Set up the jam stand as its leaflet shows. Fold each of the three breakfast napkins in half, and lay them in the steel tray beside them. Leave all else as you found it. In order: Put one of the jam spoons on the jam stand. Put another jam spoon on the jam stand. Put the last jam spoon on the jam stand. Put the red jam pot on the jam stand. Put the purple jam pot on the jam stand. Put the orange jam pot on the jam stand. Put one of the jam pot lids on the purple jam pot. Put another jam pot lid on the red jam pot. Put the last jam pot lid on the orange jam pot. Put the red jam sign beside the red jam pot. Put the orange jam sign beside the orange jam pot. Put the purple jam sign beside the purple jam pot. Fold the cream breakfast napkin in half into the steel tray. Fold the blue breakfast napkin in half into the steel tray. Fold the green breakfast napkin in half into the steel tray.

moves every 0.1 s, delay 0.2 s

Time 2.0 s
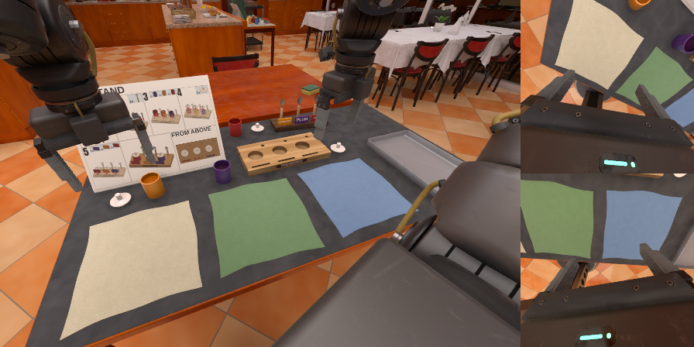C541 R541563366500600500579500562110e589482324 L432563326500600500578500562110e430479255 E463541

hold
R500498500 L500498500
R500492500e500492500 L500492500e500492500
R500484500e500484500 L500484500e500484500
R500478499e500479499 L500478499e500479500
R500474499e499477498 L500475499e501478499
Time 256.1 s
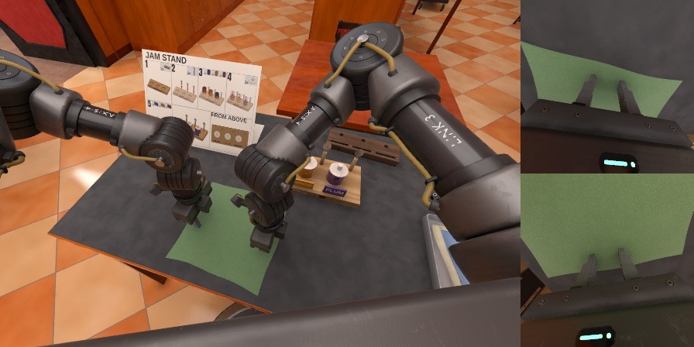C552 R502645307500600500532500595039e539543342 L454645323499600500532500595039e403543321 E493553

hold
R501503501500500500495 L500503501500500500496
hold
hold
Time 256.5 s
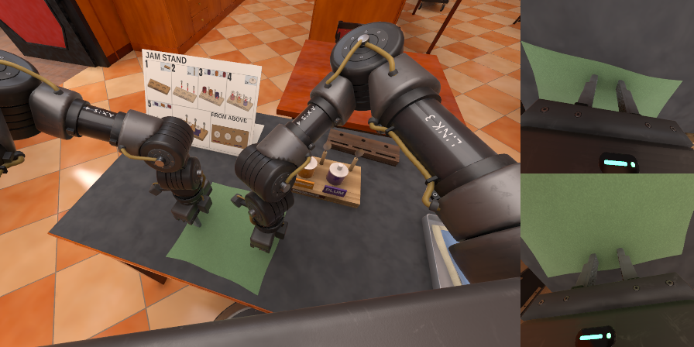C552 R502645307500600500532500595036e540543342 L454645323500600500532500595035e403543321 E493553

hold
R500503501500500500496 L500503501500500500496
hold
hold
hold
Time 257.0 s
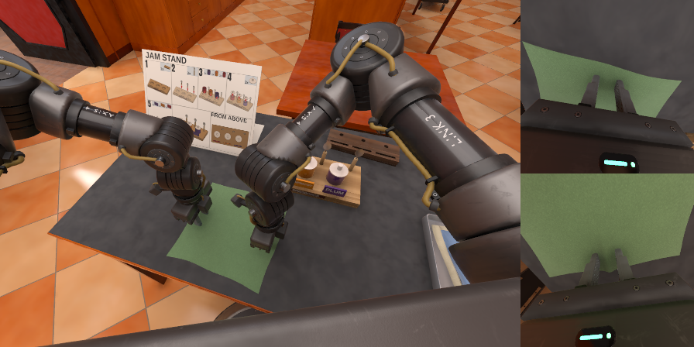C552 R502645307500600500532500595029e540543342 L454645323500600500532500595029e403543321 E493553

R500503501500500500495 L500503501500500499495
Le501499500
L500503500500500500500
hold
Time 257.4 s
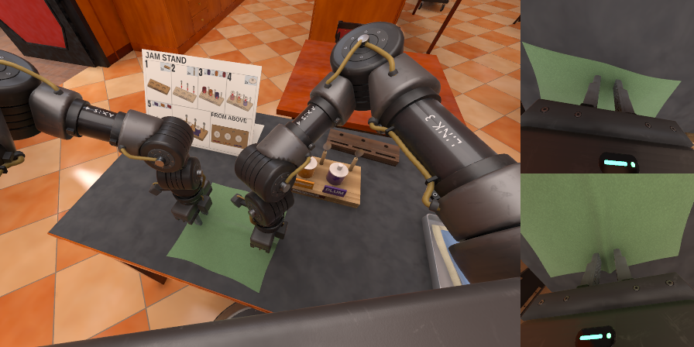C552 R502645307500600500532500595025e540543342 L454645323500600500532500595024e403543321 E493553

R501503501500500500496 L500503501500500500497
L500503501500500500497
R500503500500500500496 L500503501500500500495
hold
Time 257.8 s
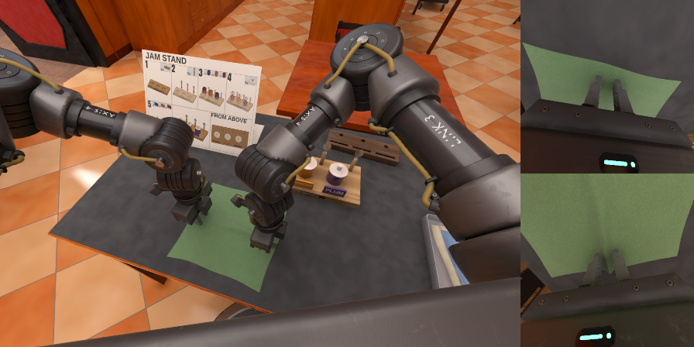C552 R502645307500600500532500595021e540543342 L454645323500600500533500595022e403542321 E493553

R501503501500500500495 L500503501500500500495
hold
R501503501500501500496 L500503500500500499496
hold
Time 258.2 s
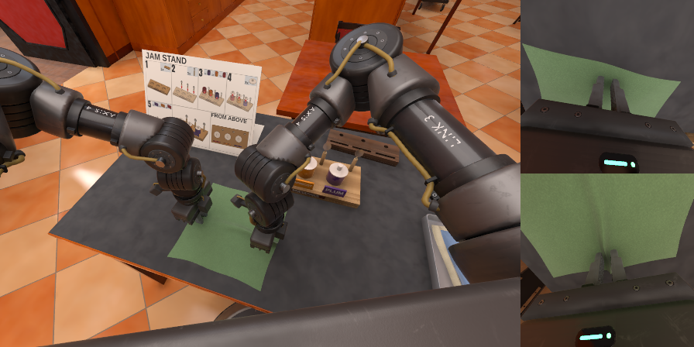C552 R502645307500600500532500595014e540543342 L454645323499600500533500595014e404542321 E493553

R501503501500500500497 L500503501500500500497
hold
R501503501500500499497 L500503501500499500497
hold
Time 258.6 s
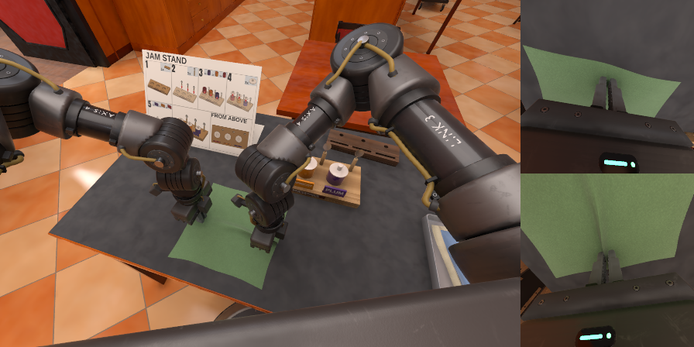C552 R502645307500600500532500595007e540543342 L454645323500600500533500594006e403542321 E493553

hold
hold
R501503501500500500497
hold
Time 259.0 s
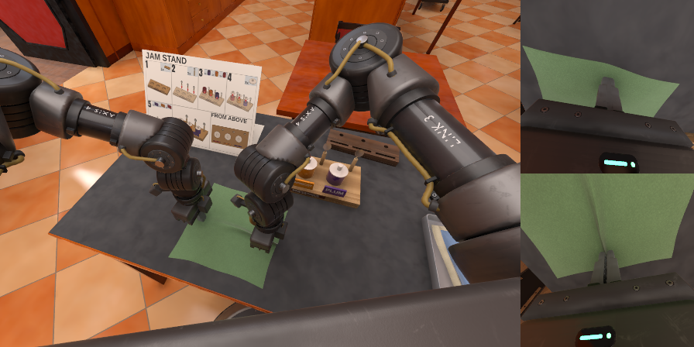C552 R502645307500600500532500595002e539543342 L454645323500600500532500595000e403542321 E493553

hold
R501503501500500500504
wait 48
L500500501
L500497501500500500512
L500494501
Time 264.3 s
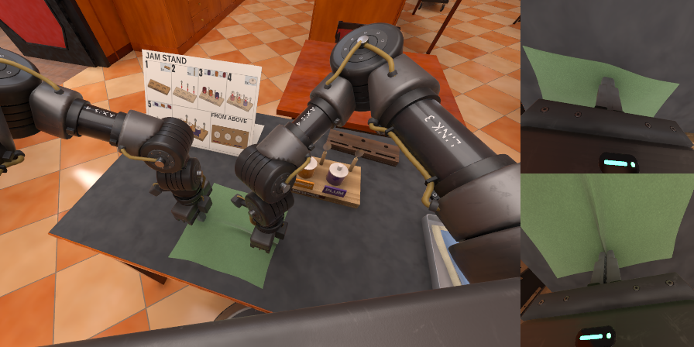C552 R502645307500600500532500595002e540543342 L454645323500600500532500595000e403542321 E493553

L501493502500500500530
hold
hold
hold
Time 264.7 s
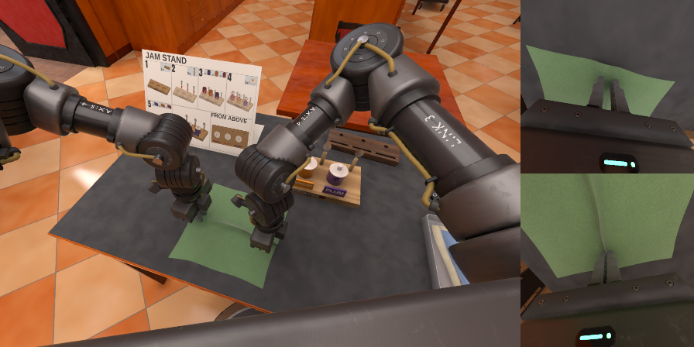C552 R502645307500600500532500595002e540543342 L454643324500600500532500595021e403540321 E493553

L500500500500500500516
hold
hold
hold
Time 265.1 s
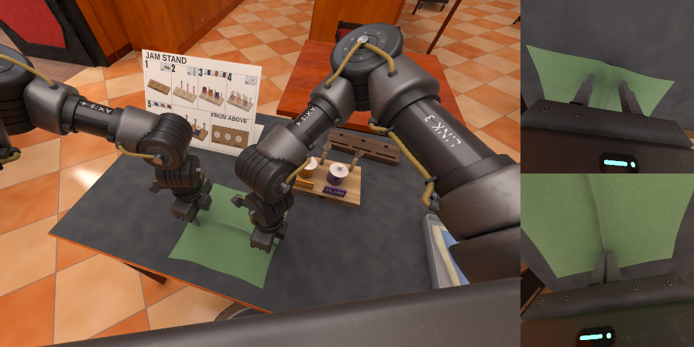C552 R502645307500600500532500595002e540543342 L454643323500600500532500595046e403540321 E493553

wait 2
L500501500500500500494
L500502500
L500503500
L500503501500500500494
L500503501
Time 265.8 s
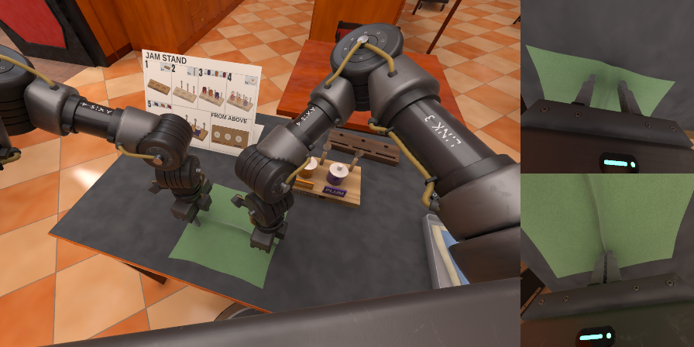C552 R502645307500600500532500595002e540543342 L454643323500600500532500595040e403541321 E493553

L501503500500500500496
L501503500
L500503501
L500503501
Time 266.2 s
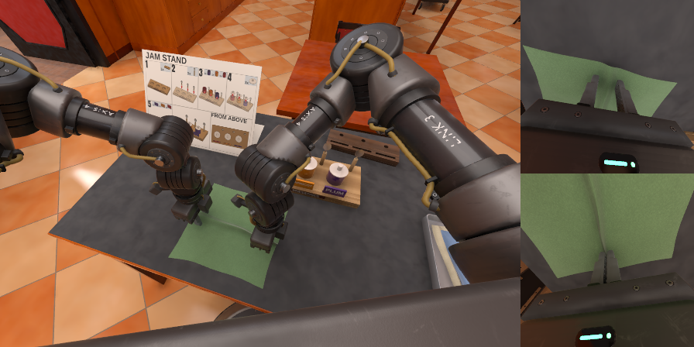C552 R502645307500600500532500595002e540543342 L454644323500600500532500595031e403542321 E493553

L500503500
hold
hold
L500503501500500500494
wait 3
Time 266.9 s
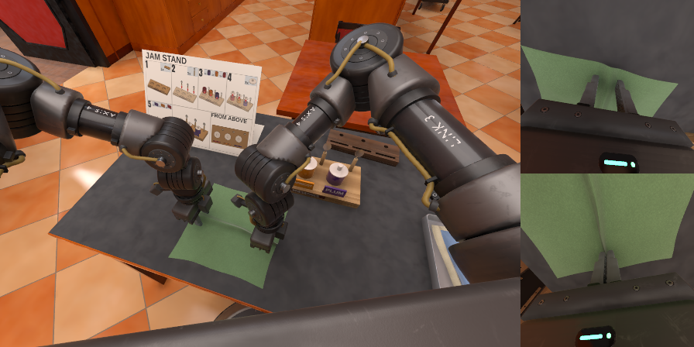C552 R502645307500600500532500595002e540543342 L454645324500600500532500595031e404542321 E493553

L500502501500500500494
hold
hold
hold
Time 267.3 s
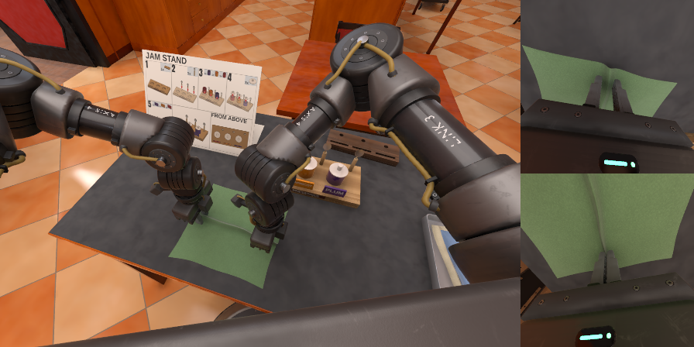C552 R502645307500600500532500595002e540543342 L454645324499600500532500595020e404542321 E493553

L500502500500500500495
hold
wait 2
L500502501500500499495
hold
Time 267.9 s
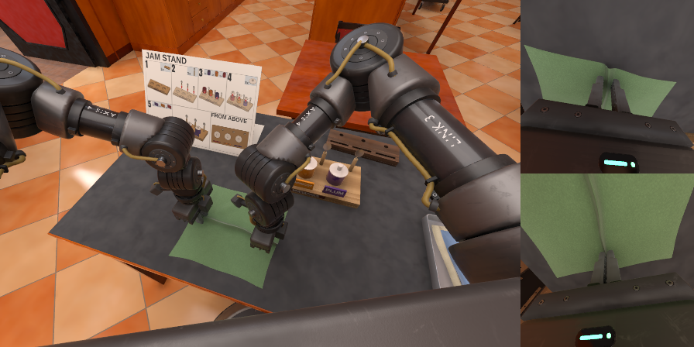C552 R502645307500600500532500595002e540543342 L454645324499600500532500595015e404542321 E493553

L500502500500500500500
hold
L500502501500500500497
L500502501500500500504
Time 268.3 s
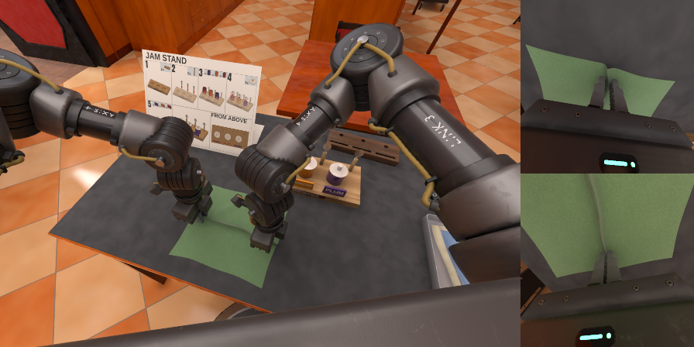C552 R502645307500600500532500595002e540543342 L454645324500600500532500595011e403542321 E493553

L500502501500500500490
hold
hold
hold
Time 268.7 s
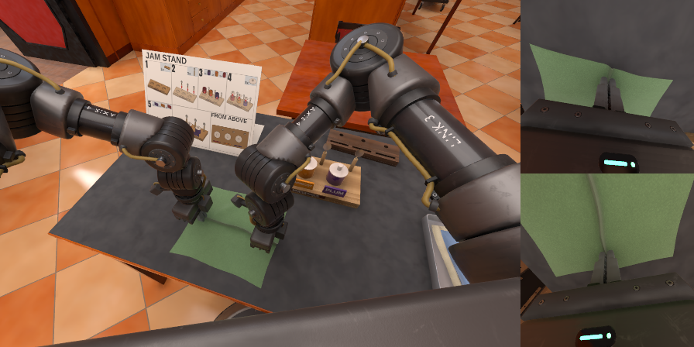C552 R502645307500600500532500595002e540543342 L454645324500600500532500595002e403542321 E493553

hold
L500502500500500500504
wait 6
R500498501 L500498500
R500492501 L500492500
R500483500 L501483500
R500476499 L501476499
R500472499 L500472499
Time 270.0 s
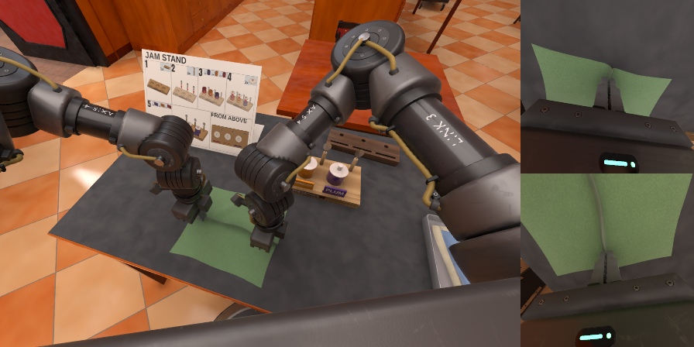C552 R502643307500600500532500595002e540541341 L454643323500600500532500595002e403541321 E493553

R499471500 L500471500
R500471500 L500470500
R500471500e504470493 L500470500
R500470500 L500470500
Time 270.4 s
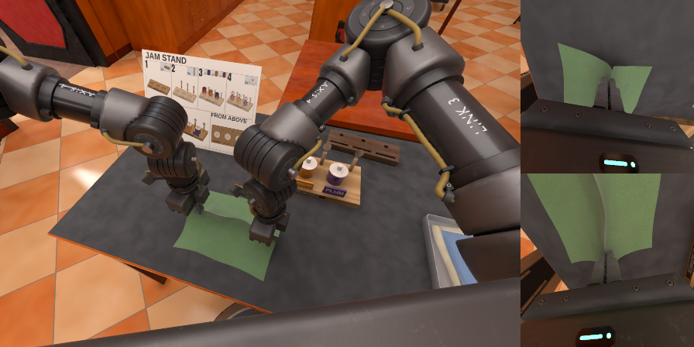C552 R501632307500600500532500595002e541531340 L454632323500600500532500595002e402532319 E493553

R500470499 L500470500e498475492
R500471500 L500471500e499475491
R500471502 L501472502e498477491
R501473504 L501473505
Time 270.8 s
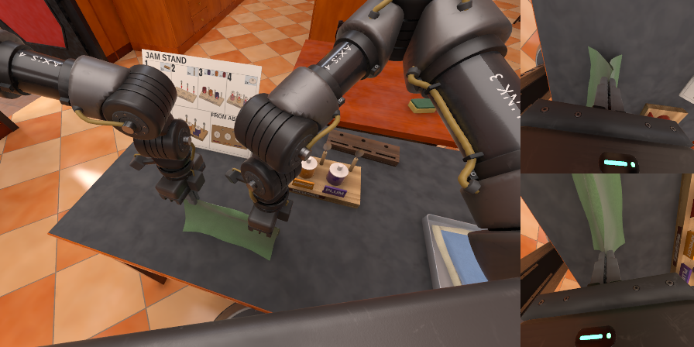C552 R502619307500600500532500595002e544518337 L454618323500600500532500595002e401521316 E493553

R501475507 L501474507
R501476509500501500500 L502475511500502500500
R501477511500503500500 L503477516500503500500
R501479514500504500500 L504479520500503500500
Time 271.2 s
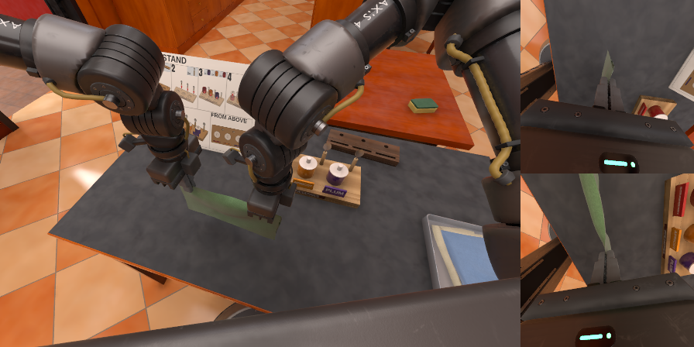C552 R502606309500600500532500595002e550508334 L455606325500600500532500595002e400512312 E493553

R502480517500504500500 L505481523500504500500
R502481520500504500500 L505482525500504500500
R502483520500504500500 L505483525500504500500
R502485518501503500500 L504485524500503500500
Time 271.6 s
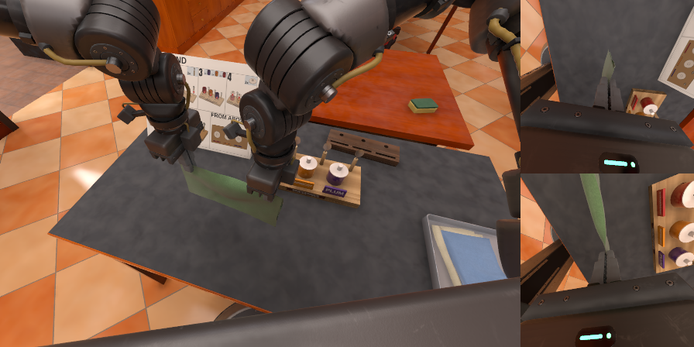C552 R502595316500600500538500593002e558501331 L456595335500600500538500593002e404506310 E493553

R502487515501503500500 L504487520501503500500
R501490512 L503489515501503500500
R500493508500501500500 L502493511
R500496504500501500500 L501496506
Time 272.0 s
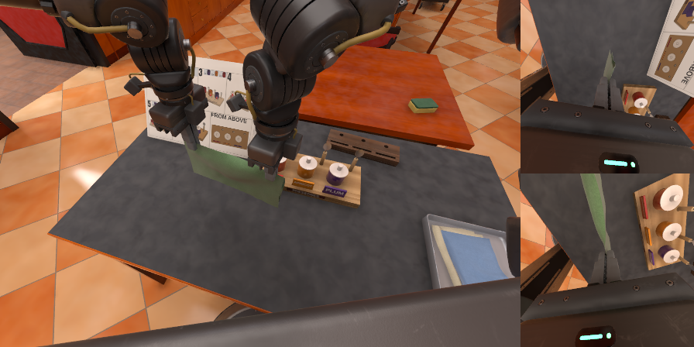C552 R503590323500600500542500591002e561499330 L458590344500600500542500591002e408503310 E493553

hold
R500500500
hold
hold
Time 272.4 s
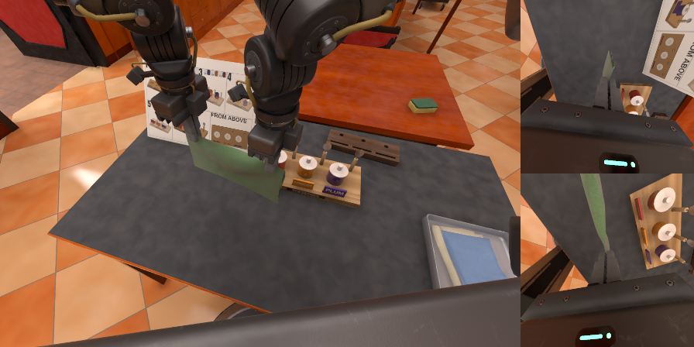C552 R503588325500600500543500590002e562498329 L458588347500600500543500590002e410502310 E493553

hold
B500500498
B500500492
B500500484
L501500500 B500500476
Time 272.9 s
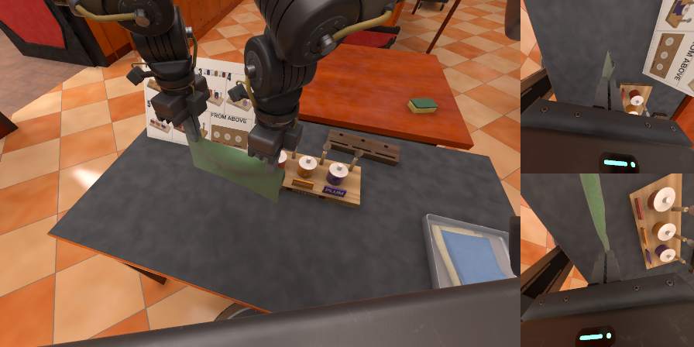C552 R503588325500600500543500590002e562498330 L458588347500600500543500590002e410502310 E493553

R502500500 B500500468
L502500500 B500500461
B500500455
L501500500500501500500 B500500449
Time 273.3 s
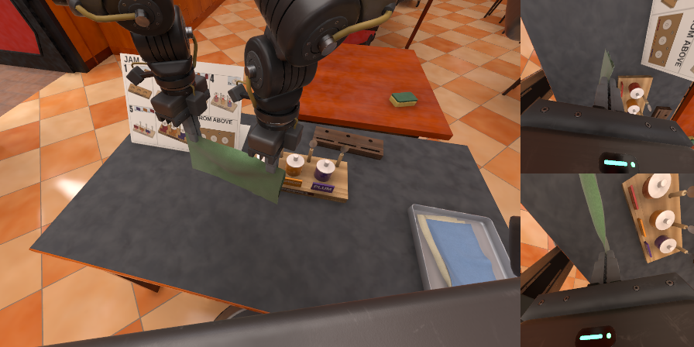C552 R503588325500600500543500590002e561498330 L458588347500600500543500590002e409502309 E493553

B500500443
B500500437
B500500433
Re499497498 B500500429
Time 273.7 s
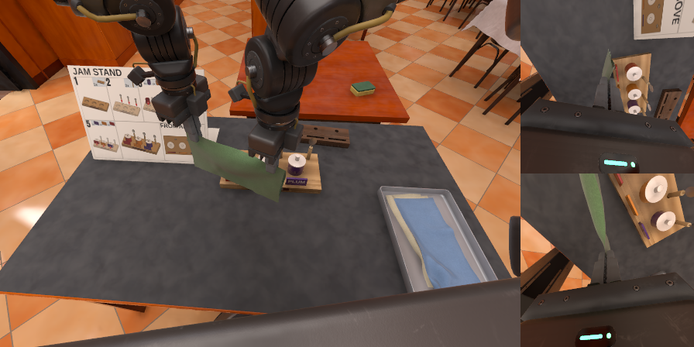C552 R503588325500600500543500590002e560498331 L459588347500600500544500590002e408503308 E493553

B500500425
R501500499 L501499500 B500500423
B500500420
B500500418
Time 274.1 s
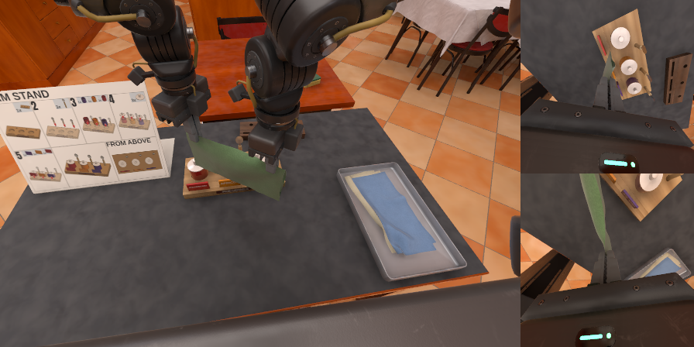C552 R503588325500600500543500590002e562497329 L459588347500600500544500590002e411503311 E493553

B500500418
B500500417
B500500419
B500500419
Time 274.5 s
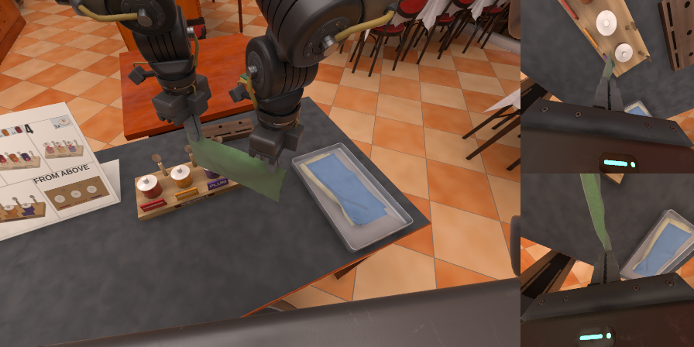C552 R503588325500600500543500590002e559497331 L459588347500600500544500590002e408502308 E493553

L500500499 B500500422
B500500426
B500500428
B500500433
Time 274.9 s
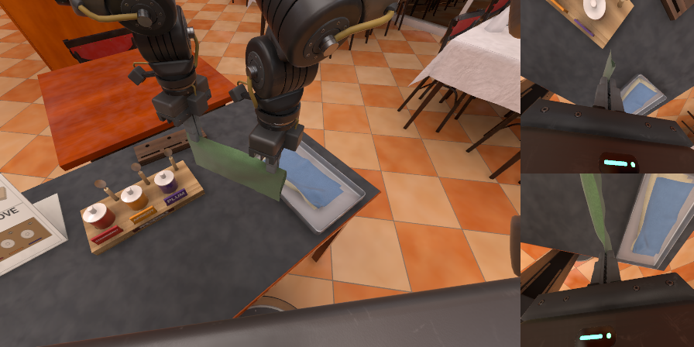C552 R503588325500600500543500590002e559497331 L459588347500600500544500590002e408502308 E493553

B500500438
B500500443
R499499500 B500500448
B500500455
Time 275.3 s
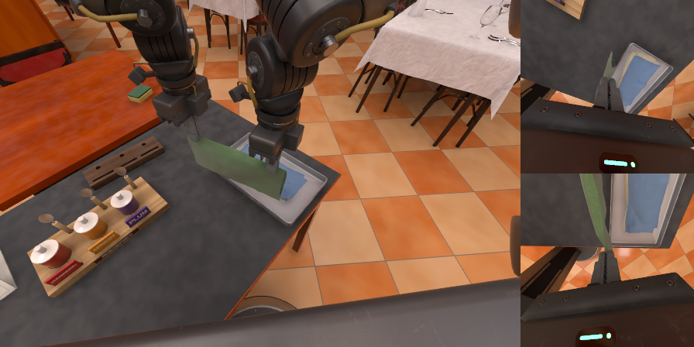C552 R503588325500600500543500590002e560497330 L459588347500600500544500590002e408503308 E493553

L499500500 B500500462
B500500469
L498500499 B500500475
B500500483
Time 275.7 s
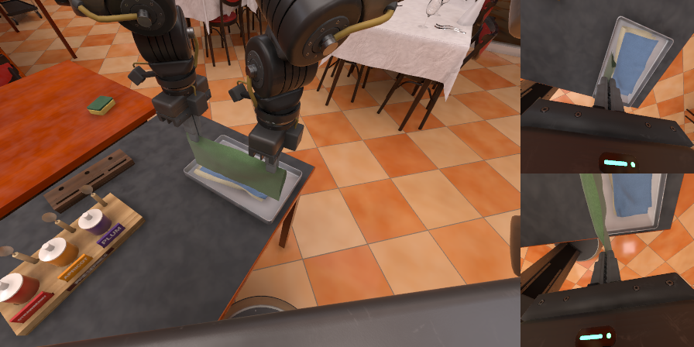C552 R503588325500600500543500590002e561497330 L459588347500600500544500590002e409503309 E493553

R498500500 B500500491
hold
R499500499
hold
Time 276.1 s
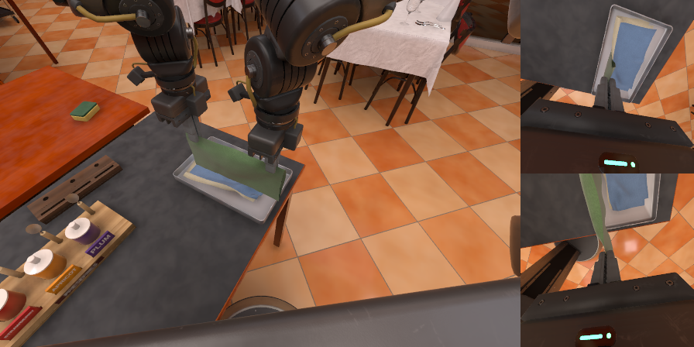C552 R503588325500600500543500590002e562497329 L458588347500600500544500590002e410503310 E493553

hold
hold
hold
hold
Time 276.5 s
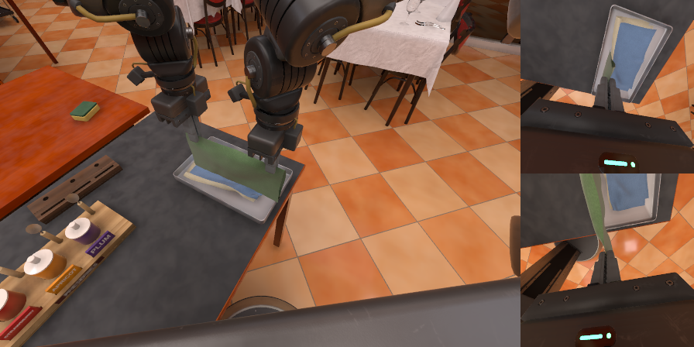C552 R503588325500600500543500590002e562497329 L459588347500600500544500590002e410503310 E493553

hold
hold
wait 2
R500500501 L500500501
R501502507501500499500 L501502507501500499500
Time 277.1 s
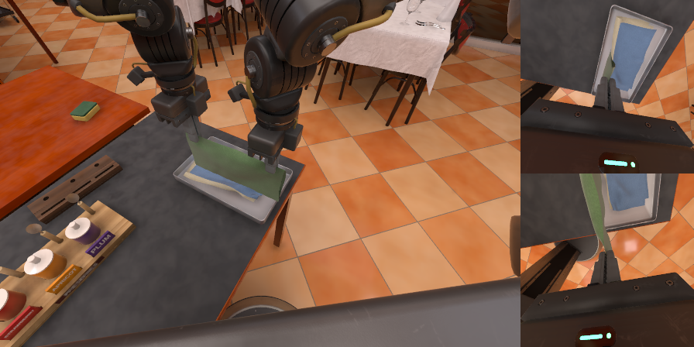C552 R503588325500600500543500590002e562497329 L459588347500600500544500590002e410503310 E493553

R502504514503500498500 L502504515503500498500
R503506522505500498500 L503506523505500498500
R504508529506501497500 L504508529506501497500
R505509534507501496500 L506509534507501496500
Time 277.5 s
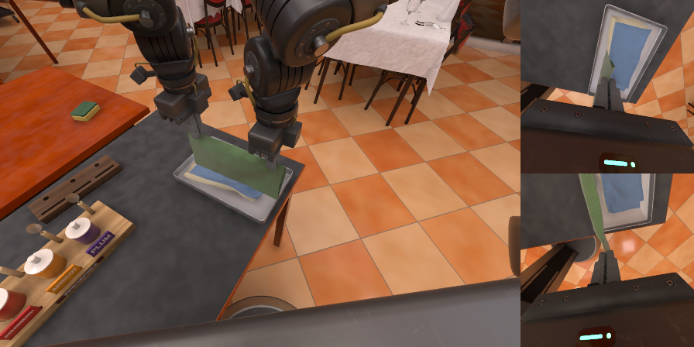C552 R503589329501600503543496590002e561498329 L459589352502600503544496590002e410504311 E493553

R505509536508500496500 L506510536508500496500
R505509536508500496500e489504502 L505510537508500496500
R504509536508501496500e488504502 L506509537508501496500
R504509537508501496500e488506503 L506509537508501496500
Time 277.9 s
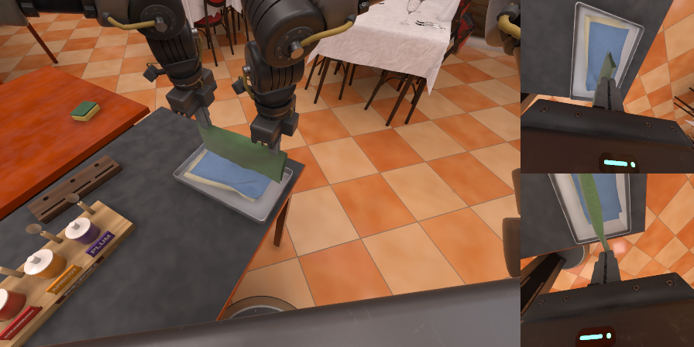C552 R505593344507599513543485589002e558500331 L461593366507599513544485589002e413509314 E493553

R505510537508500496500e488508503 L506510538508500496500
R505510537508500496500 L505510538509500495500
R504510536509500496500 L506510537509501495500
R504509536509501496500 L506509537508501496500
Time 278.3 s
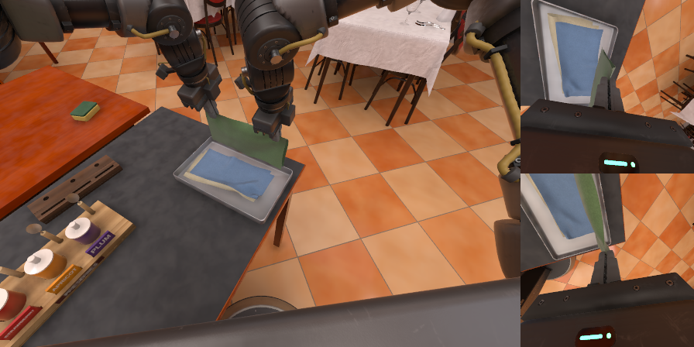C552 R507597360513596524542473586002e552503332 L463597383513596524543473586002e416515318 E493553

R505510535508501496500 L505510536508500496500
R504515528506500497500 L505514528506500497500
R502519519505500498500 L503519519505500498500
R500521510 L502521510503500498500
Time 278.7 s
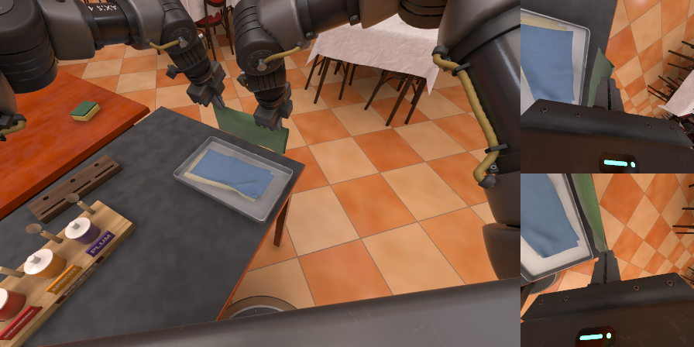C552 R509602376519592534541461582002e547508334 L465602399519592534542461582002e420523322 E493553

R500521503e495512504 L500521503
R500518500 L500518500
R499514498 L500514499
R498509495 L498509495
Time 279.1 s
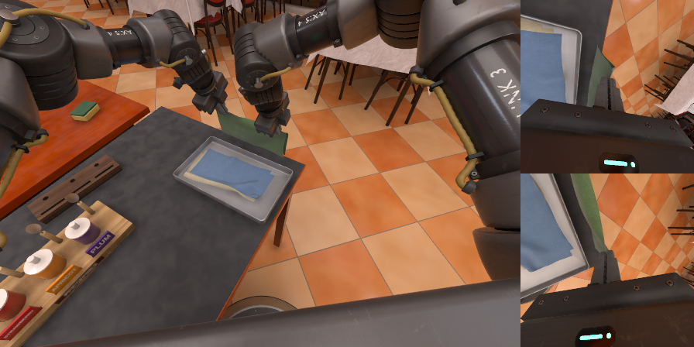C552 R509611380520590538541457581002e544515336 L466611402521591537541458581002e422531324 E493553

R496505492 L496505491
R493504488 L494504489
R492506487 L492505488
R493506487 L492506487
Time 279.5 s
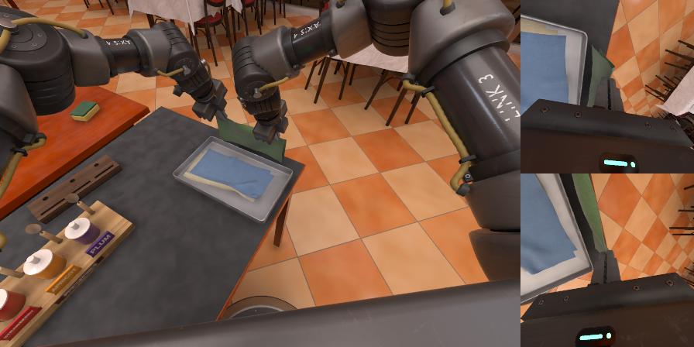C552 R508615377520591538541458581002e542518337 L465615400521590537541457581002e419533324 E493553

R493506487 L493505487
R493505487 L493505487
R493504486 L493504487
R493504486 L492504486
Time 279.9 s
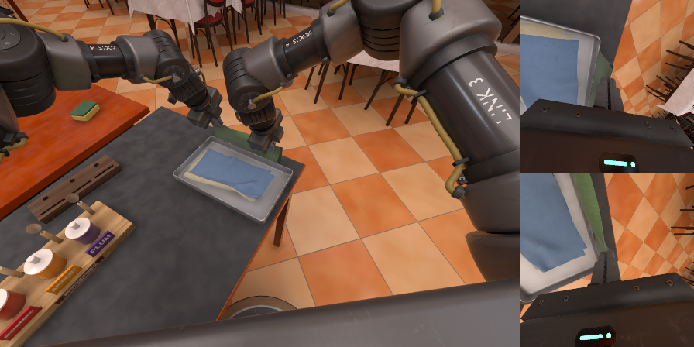C552 R505618371520591538541458581002e540519337 L461618394521590537541457581002e412533322 E493553

R493504487 L493504486
R492505487499500500500 L493505487499500501500
R492506487 L493506488
R494506488499500501500 L493506488499500501500
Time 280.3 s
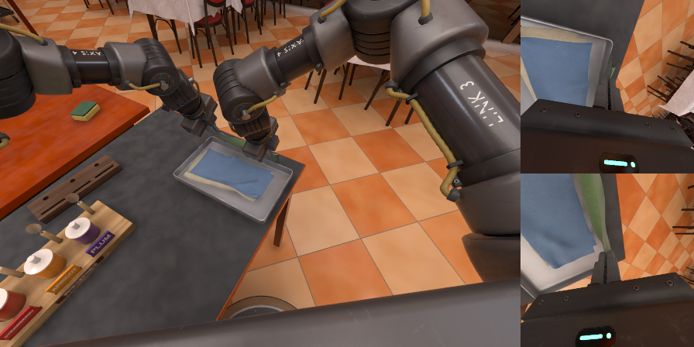C552 R502619366520591538541458581002e537520336 L458620388521591537541457581002e406533320 E493553

R494506489498500501500 L494507488498500501500
R495506490498500501500e495501499 L494506490498500501500
R496504493 L495504493
L498502496
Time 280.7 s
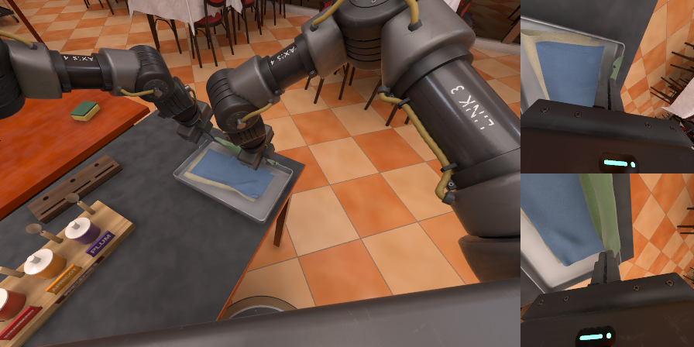C552 R499622360519592535541460582002e534522336 L455622383519592535542460582002e402533319 E493553

R499500499
hold
hold
hold
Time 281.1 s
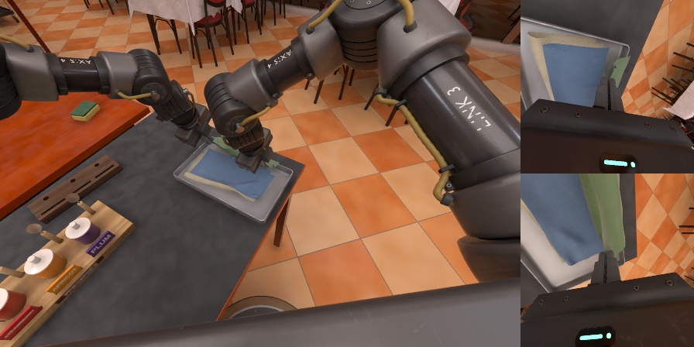C552 R498623359519592535542460582002e533522336 L455624382519592535542460582002e401533319 E493553

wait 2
R498502496 L498502496
R496504492499499501500 L495504492499499500500
R495505490 L493505489
R495506490499499500500 L493506488499499501500
